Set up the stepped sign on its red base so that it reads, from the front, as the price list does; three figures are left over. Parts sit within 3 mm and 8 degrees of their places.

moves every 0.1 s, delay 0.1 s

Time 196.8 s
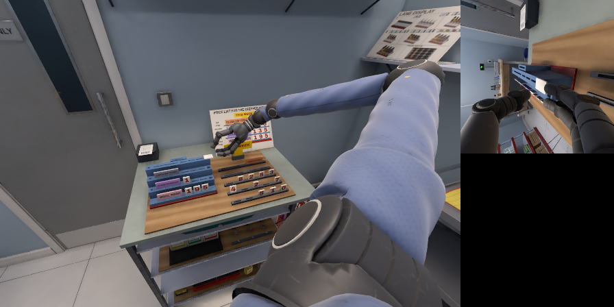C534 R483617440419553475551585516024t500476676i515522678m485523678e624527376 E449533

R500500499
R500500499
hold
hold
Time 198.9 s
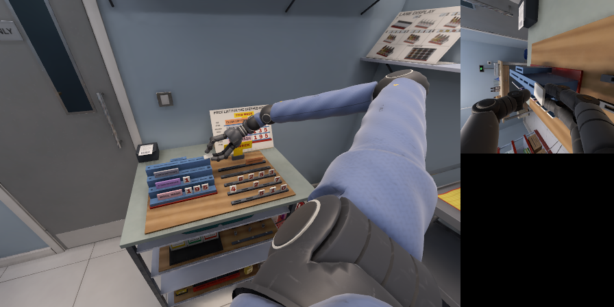C534 R476622438418553477550585515024t500476676i515522678m485523678e622533380 E449533

hold
hold
hold
Rt500505500i500495500m500496500
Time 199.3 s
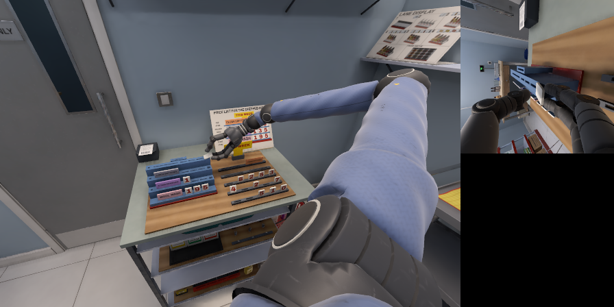C534 R476621439418553476550585515024t500476676i515522678m485523678e622532380 E449533

hold
Rt500505500i500494500m500496500
Rt500504500m500495500
Rt500503499i500497499m500498499
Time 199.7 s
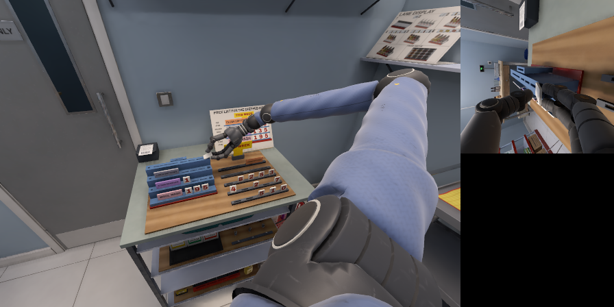C534 R476621439418553476550585515015t500481676i515517678m485519678e622532380 E449533

Rt500502500i500499500m500498500
Rt500504500i500495500m500496500
hold
Rt500504500i500495500m500496500
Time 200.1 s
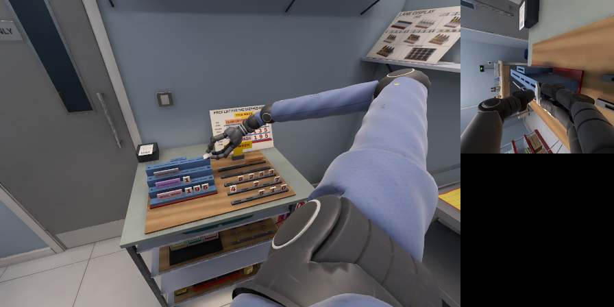C534 R476621439418552476550585515008t500485676i515514678m485515678e622532380 E449533

Rt500504500i500494500m500496500
Rt500502500m500496500
Rt500502499i500498499m500499499
Rt500507497i500495497m500496498
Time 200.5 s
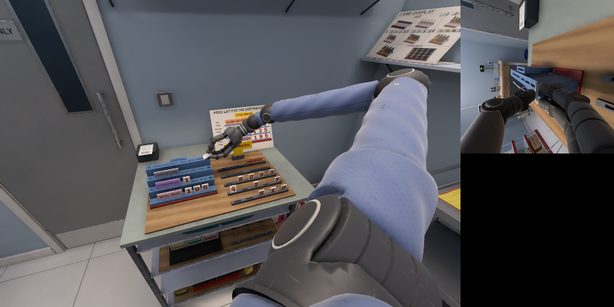C534 R476621439418553476550585515002t500486677i515510679m485512678e622532380 E449533

Rt500512494i500492495m500492496
Rt500513494i500490495m500490496
Rt500513494
hold
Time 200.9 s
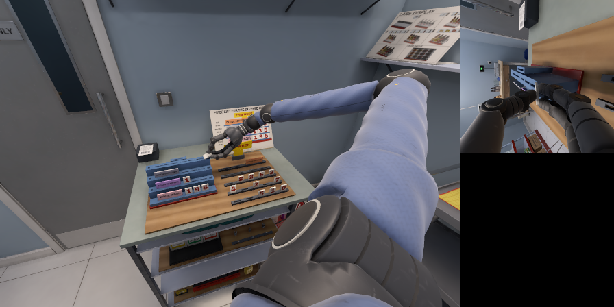C534 R476621439418553476550585515000t500488676i515510678m485512677e622532380 E449533

hold
R500496498
R500494498
R500491499
R500489499
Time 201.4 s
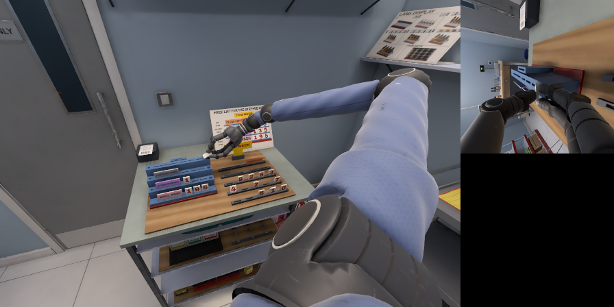C534 R476620438418553476550585515000t500488676i515510678m485512677e622532380 E449533

R500487499
R500486498
R500489498
hold
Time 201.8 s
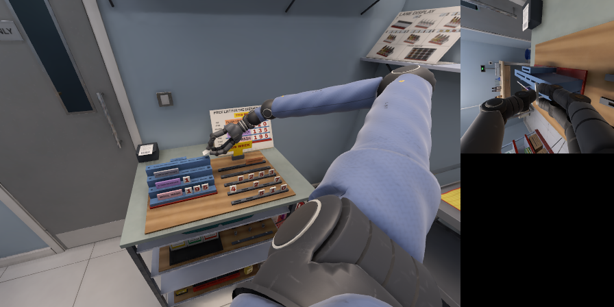C534 R476615439418553477550585515000t500488676i515510678m485512677e622530379 E449533

R500498499
hold
R500497498
R500492497500501500500
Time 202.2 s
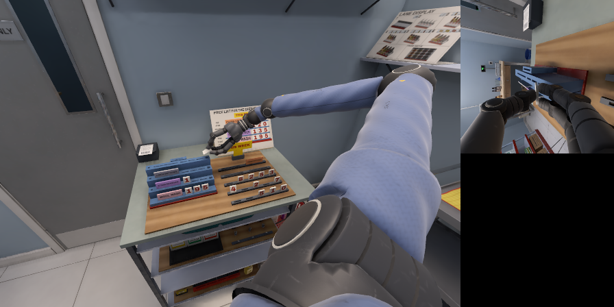C534 R476615439418553476550585515000t500488676i515510678m485512677e623530378 E449533

R499487496500503499500
R497486491501510495500e507489490
R493488485502517491500
R490492479501524486500
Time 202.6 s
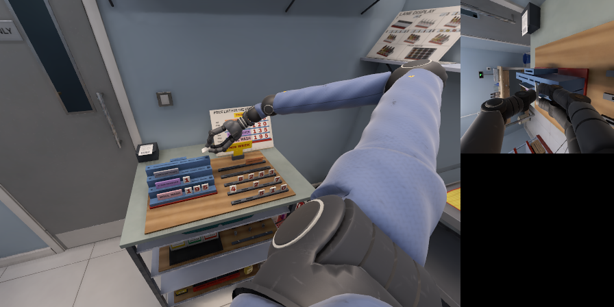C534 R475611436419557485556582510000t500488676i515510678m485512677e624526375 E449533

R487498475500529483500
R489501478499527484500
R492501483498521488500
R493501486497518490500
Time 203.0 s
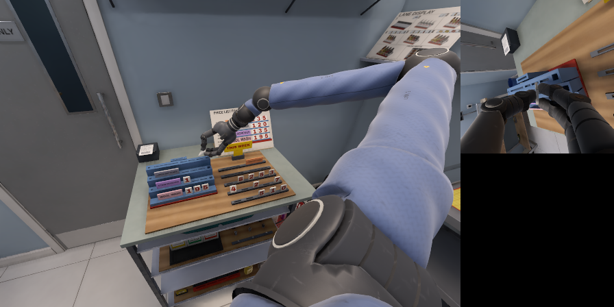C534 R471611429433573513571568485000t500488676i515510678m485512677e625520373 E449533

R492501486497517490500
R492501486497516490500
R493500489498513492500
R495500493498508495500e485528518
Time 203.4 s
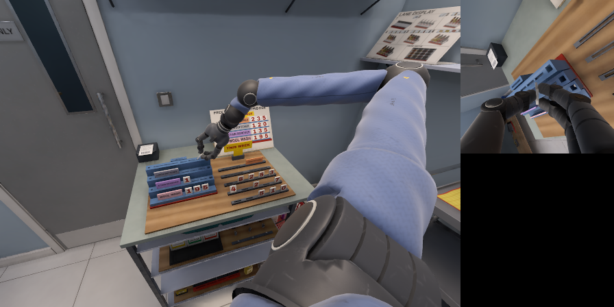C534 R468612424448582525573558464000t500488676i515510678m485512677e620528381 E449533

R498500494498504497500e490521511
R499499495499504497500e493517509
R499498496499504498500e491509507
R498499496499504498500e493500505
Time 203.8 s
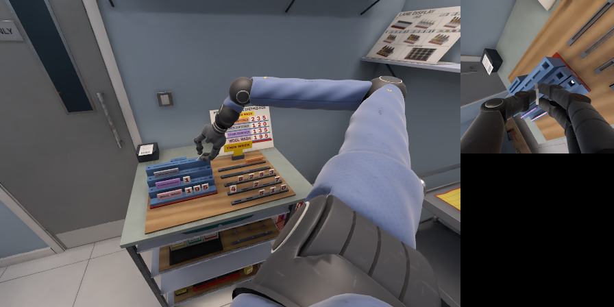C534 R467612423453584527572554457000t500488676i515510678m485512677e615538387 E449533

R497500496498504498500e492496505
R498499496498504498500e493494504
R499498497499504498500e493486502
R498498496499504498500
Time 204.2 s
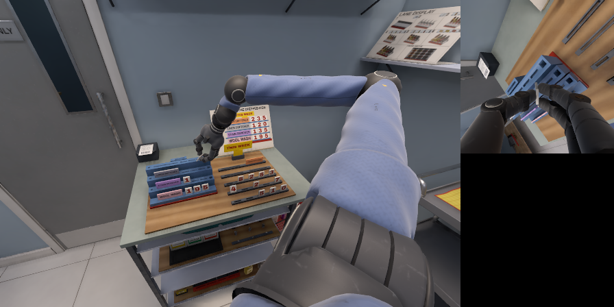C534 R467613422457586527571551452000t500488676i515510678m485512677e611535389 E449533

R497498496499503498500
R497499496499503498500
R498499496499504499500
R499498496499504499500
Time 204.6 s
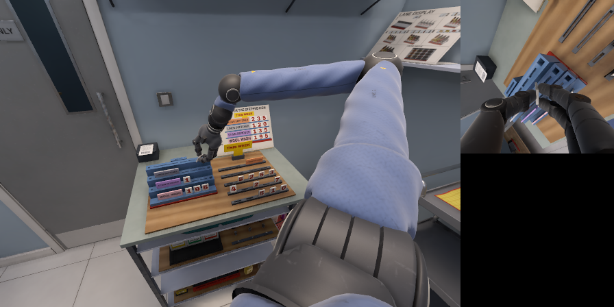C534 R466613421461588528570548447000t500488676i515510678m485512677e606523389 E449533

R499499496498504498500
R499499496498504498500
R498499496499504498500
R498498496499503498500
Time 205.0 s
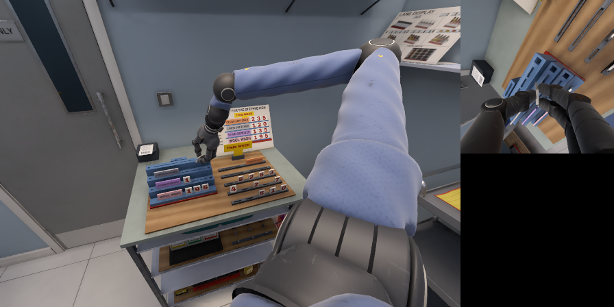C534 R466613419465589529568545442000t500488676i515510678m485512677e601515390 E449533

R498498495499503498500
R499499496498504499500
R499499496498504499500
R499499496499504498500
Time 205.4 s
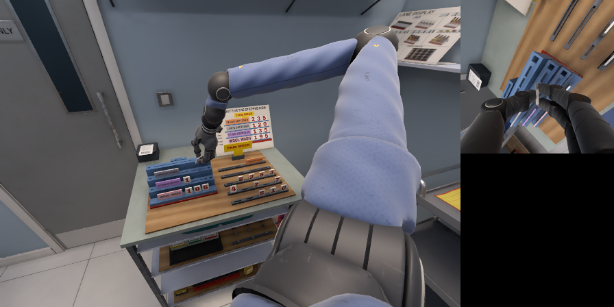C534 R465614418469591528565542437000t500488676i515510678m485512677e596508390 E449533

R497500493497508497500
R493501488493516495500
R490502485490521493500
R489504484489523492500
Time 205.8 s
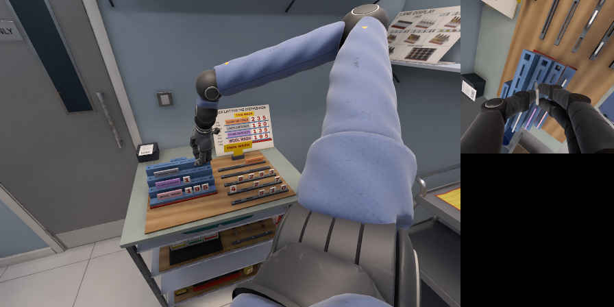C534 R463615415479594526555533424000t500488676i515510678m485512677e585498391 E449533

R490510486488524493500
R490516489487524495500
R493524496490517497500
R496529502495509499500
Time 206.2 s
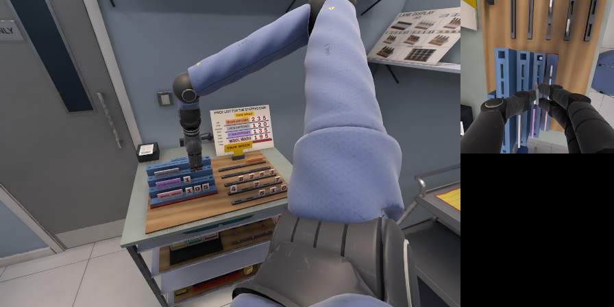C534 R459621410495599513527514405000t500488676i515510678m485512677e563487393 E449533

R497525504498503500500
R498517503
R499508501
R500502499
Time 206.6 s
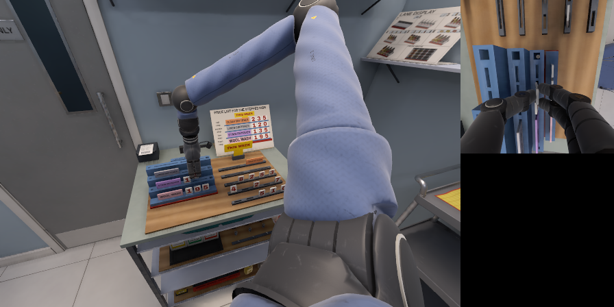C534 R458631412496599510523511403000t500488676i515510678m485512677e556491397 E449533

hold
hold
R500499498
hold
